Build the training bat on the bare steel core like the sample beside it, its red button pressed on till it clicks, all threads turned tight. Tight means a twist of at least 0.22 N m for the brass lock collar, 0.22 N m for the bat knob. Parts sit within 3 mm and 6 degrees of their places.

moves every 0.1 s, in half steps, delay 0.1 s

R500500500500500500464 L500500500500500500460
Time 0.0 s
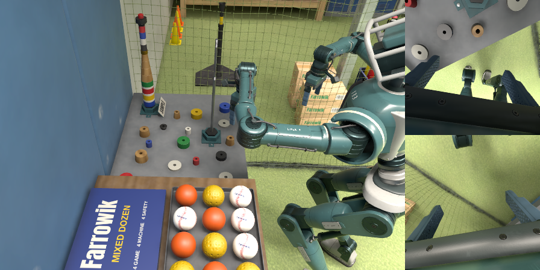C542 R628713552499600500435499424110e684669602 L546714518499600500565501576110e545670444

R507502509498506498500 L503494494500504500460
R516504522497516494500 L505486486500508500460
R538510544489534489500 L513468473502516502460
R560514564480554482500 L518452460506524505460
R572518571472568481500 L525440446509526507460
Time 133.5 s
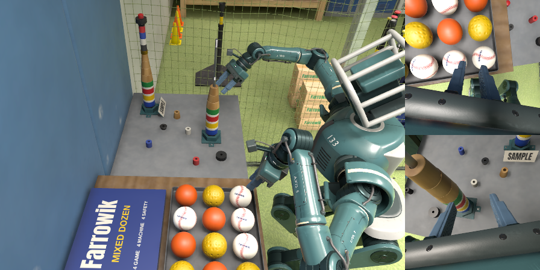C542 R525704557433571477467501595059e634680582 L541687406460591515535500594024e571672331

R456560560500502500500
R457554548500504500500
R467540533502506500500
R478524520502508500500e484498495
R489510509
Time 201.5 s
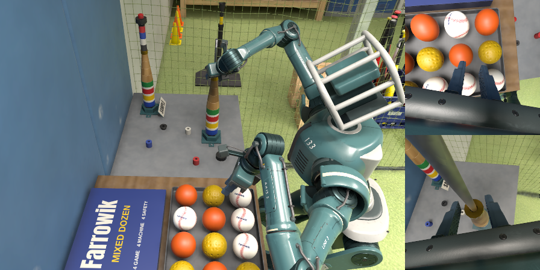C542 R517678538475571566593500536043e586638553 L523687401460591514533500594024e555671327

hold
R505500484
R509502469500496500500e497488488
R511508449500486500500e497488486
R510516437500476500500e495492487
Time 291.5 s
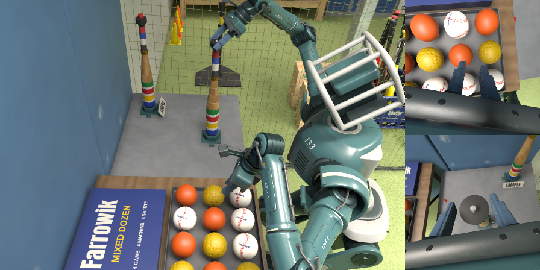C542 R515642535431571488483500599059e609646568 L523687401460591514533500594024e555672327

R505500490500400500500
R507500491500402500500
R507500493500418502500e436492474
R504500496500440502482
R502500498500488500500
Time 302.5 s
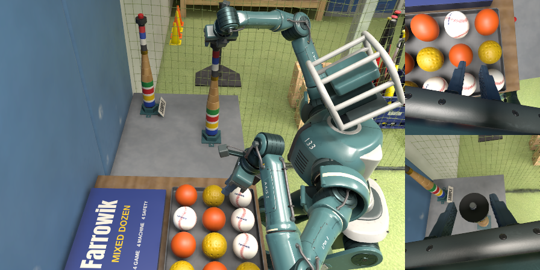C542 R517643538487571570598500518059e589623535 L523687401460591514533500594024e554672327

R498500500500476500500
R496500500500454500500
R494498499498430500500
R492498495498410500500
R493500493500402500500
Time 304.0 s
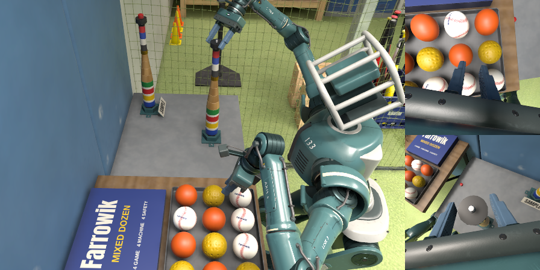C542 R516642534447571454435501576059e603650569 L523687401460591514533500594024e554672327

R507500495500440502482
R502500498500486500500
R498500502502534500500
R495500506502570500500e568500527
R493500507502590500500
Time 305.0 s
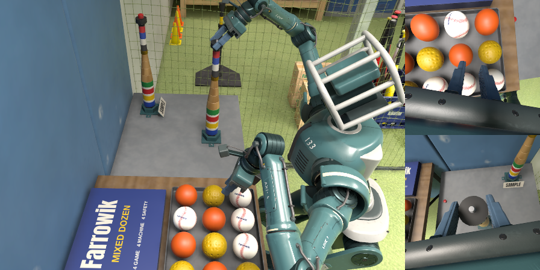C542 R515642535431571488484501599047e609646569 L523687401460591514533500594024e555672327

R503502510502600500500e480426440
R503502510500602498500e463424426
R505502509500602498500e450430415
R507502507500602498500e439440406
R510500505502598498500e433456405
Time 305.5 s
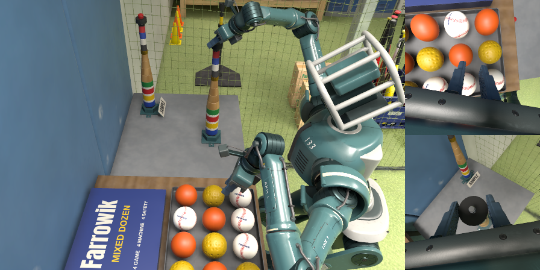C542 R516642538452571552574501567047e603629553 L523687401460591514533500594024e554672327

R508500503502582498500e437472420
R508500499502562498500e450486439
R506500499500534500500
R502500498500512500500
hold
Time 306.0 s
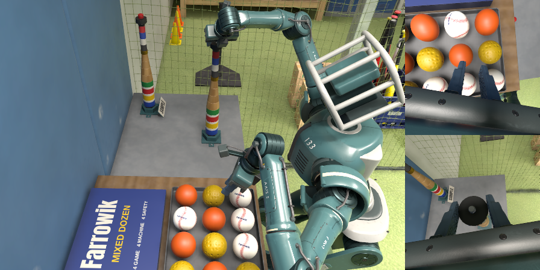C542 R518643538486571569598501519047e590622535 L523687401460591514533500594024e554672327

R500500500500500498500
hold
hold
R500500500500500498512
hold
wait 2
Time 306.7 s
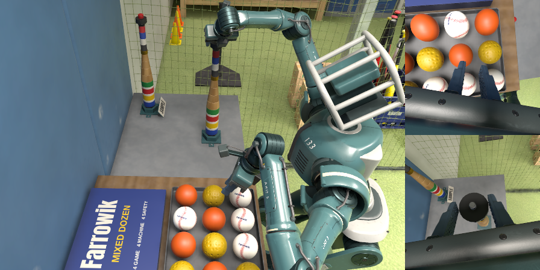C542 R518642538487571569598500518057e589622535 L523687401460591514533500594024e555672327

R500500500500496500500
R498500500500478500500
R496500500500454500500
R494500499500426500500
R492500495498408500500
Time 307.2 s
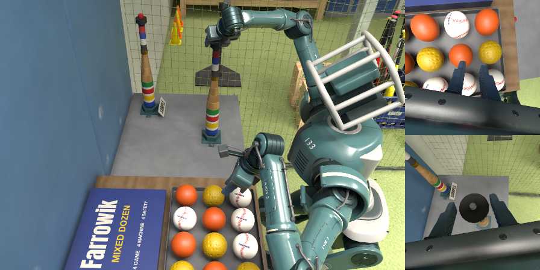C542 R517643538476571567594500534059e593623539 L523687401460591514533500594024e555672327

R493500493498400500500
R493500491498400500500e556562586
R493500491500398500500e547570577
R495500489500398500500e532572563
R497502490500398500500e515568550
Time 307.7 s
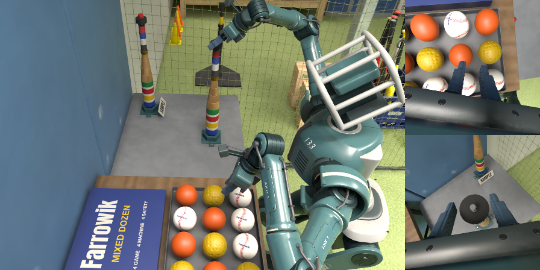C542 R515642537434571524534500594059e608636562 L523687401460591514533500594024e555672327

R501500490500398500500
R503500490500396500500
R503500490500396500500
R505500490500398500500
R507500491500400502500
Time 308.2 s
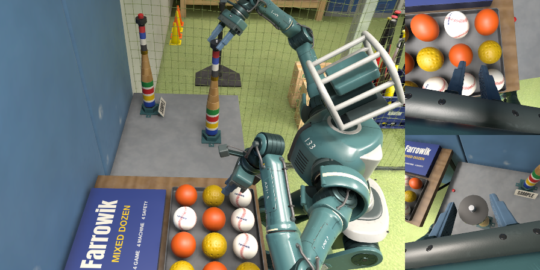C542 R516642534441571462447501584059e606650570 L523687401460591514533500594024e554672327

R507500493500414502500
R506500497500436502494e441486468
R504500498500464500500
R502500500500488500494
hold
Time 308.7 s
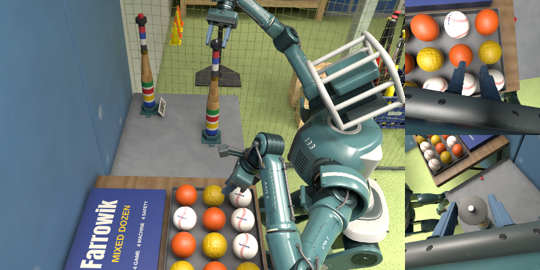C542 R517642533476570433406500534053e590649563 L523687401460591514533500594024e554672327

R500500500502502500494
hold
R498500500500500500494
hold
hold
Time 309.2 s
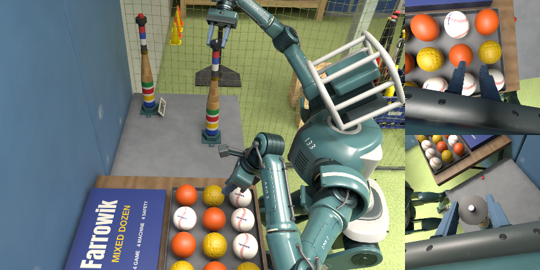C542 R517642533477571433406501533046e590649563 L523687401460591514533500594024e554672327

hold
R498500500500516502500
R496500502500530502500
R498500502500538502500
R496500502500540500500
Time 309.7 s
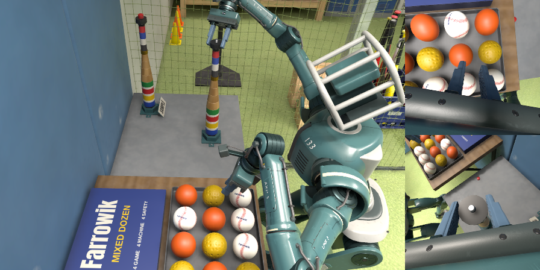C542 R517642533468570437411501546046e593649565 L523687401460591514533500594024e554672327

R496500502502540500500
R498500504502538500500
R498500504500538500500
R498500504500538500500
R498500502502538500500
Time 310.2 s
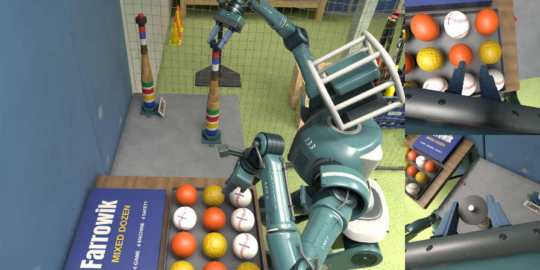C542 R516642534448571452432501574046e602651569 L523687401460591514533500594024e554672327

R498502504500538500500e526492502
R498502504500538500500
R498502504500538500500
R498502502502538500500
R498502504500538500500
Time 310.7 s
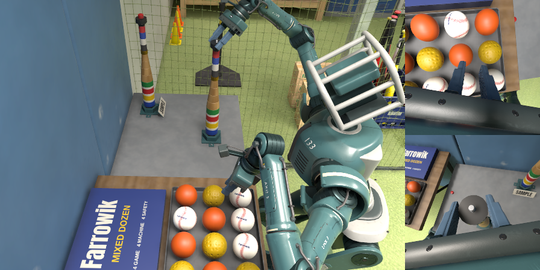C542 R516642534436570470458500591046e608649570 L523687401460591514533500594024e554672327

R498502504500538498500
R498502504500538498500
R500502502502538500500
R500502504502536500500
R500502504500528498500e503478486
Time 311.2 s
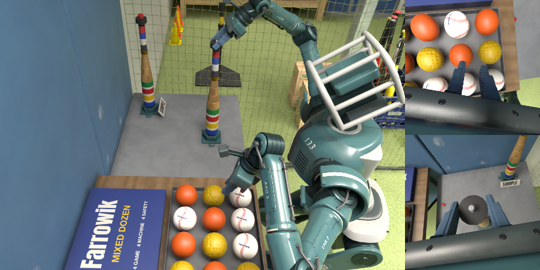C542 R515642535429570493491500600046e610645568 L523687401460591514533500594024e554672327

R500502502500520498500
R500502502500514500500
R500502502500512500500
R500502502500514498500
R500502500500514498500
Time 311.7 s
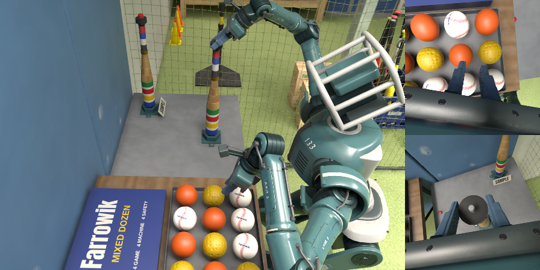C542 R515642536429570507510501599046e610642566 L523687401460591514533500594024e554672327

R500502500500514498500
R500502500500512500500
R500502502500512500500
R500502502500514500500
R500502502500514498500
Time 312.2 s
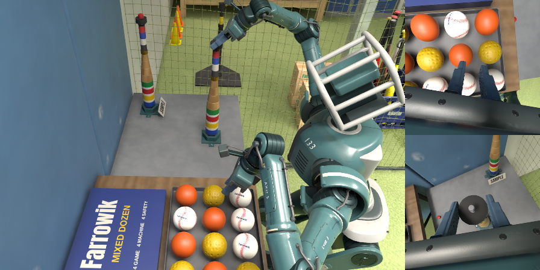C542 R515642536430570515521501598046e609640564 L523687401460591514533500594024e554672327

R500502500500514498500
R500502500500514500500
R500502502500514500500
R500500500500498500500
hold
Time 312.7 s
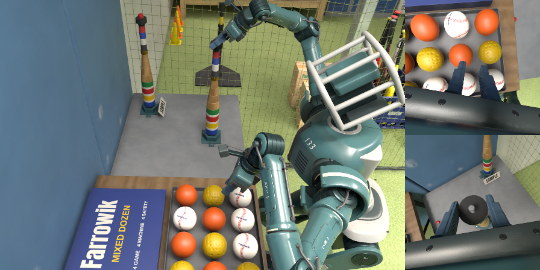C542 R515642537432570522531501595046e608637562 L523687401460591514533500594024e554672327

hold
hold
hold
hold
R500500502500514500500
R500500502502528498500
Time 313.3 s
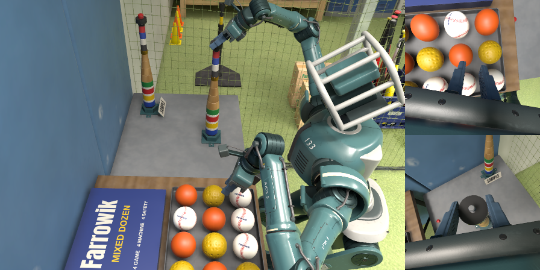C542 R515642537432570520529501596046e609638563 L523687401460591514533500594024e554672327

R502500502502536498500e474482479
R504500504502540500500
R504500504502542500500
R502500502500540498500
R502500502500530498500
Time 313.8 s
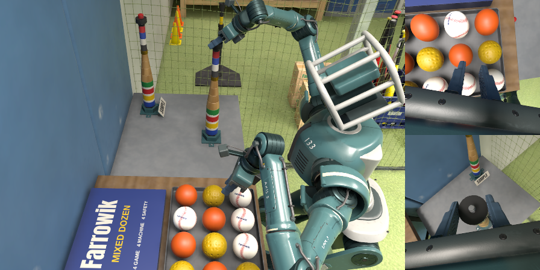C542 R516642537440570538554501584046e604634558 L523687401460591514533500594024e554672327

R502500502500520498500
hold
hold
R502500500502506500500
hold
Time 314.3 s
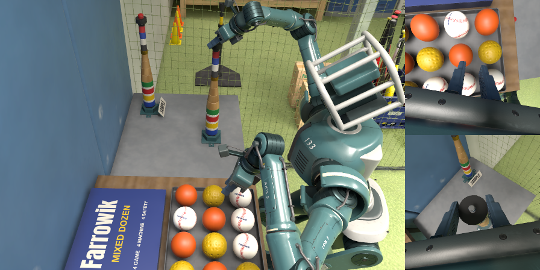C542 R516642538446571545564501577046e602631555 L523687401460591514533500594024e554672327

hold
R500500500500504498514
hold
hold
hold
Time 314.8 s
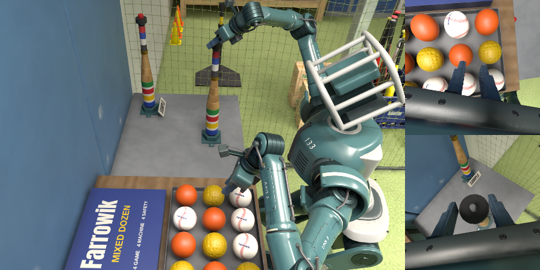C542 R516642537447571546565500576058e601631554 L523687401460591514533500594024e554672327

hold
hold
R511500489
R522502476500498500480
R532512455500494502500
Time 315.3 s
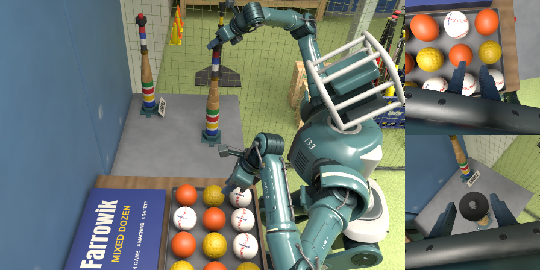C542 R517643536447571546566500575060e601631554 L523687401460591514533500594024e554672327

R534528439500488500500
R521554424500480500500
R504586418498474496500e491510505
R486610414497468494500e480514504
R477594425498468498500
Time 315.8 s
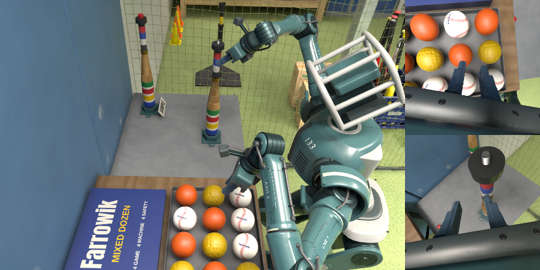C542 R523652521441570540556500583040e603631555 L523687401460591514533500594024e555672327

R472592433498468498500
R464594436498466500500
R460594438498466500500
R457594442500468500500e450522493
R455592443500470500500e447522487
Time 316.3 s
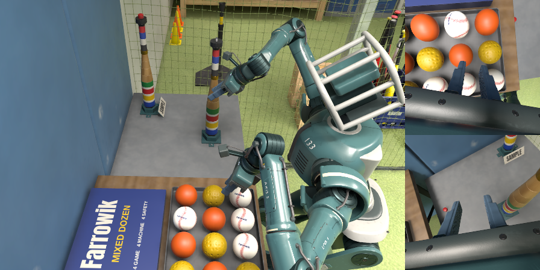C542 R515676503432571521529500596040e593636555 L523687401460591514533500594024e554672327

R455592443500470500500e445530487
R453592445498470500500e441538486
R451592445500470500500e439540484
R451590447500470500500e440544480
R449592447500470500500e442548478
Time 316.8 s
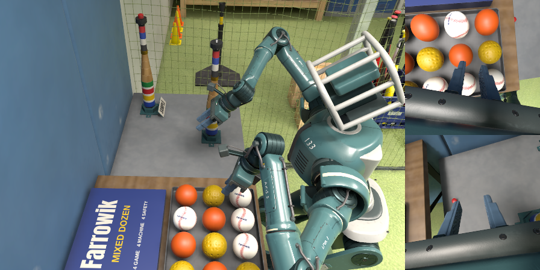C542 R502703487430571500500500600040e577644551 L523687401460591514533500594024e554672327

R449590449500472502500e442552474
R449590449500474502500e443554470
R449590449500476500500e445558467
R448590451500478500500e449560463
R450586457500480502500e455560464
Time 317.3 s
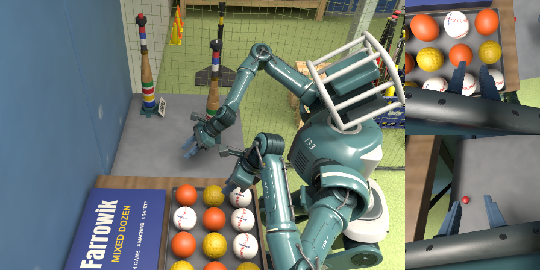C542 R490725475431571485478500598040e562658544 L523687401460591514533500594024e554672327

R455580464500486502500e461556464
R466560477
R479540486500498500500
R488518495
hold
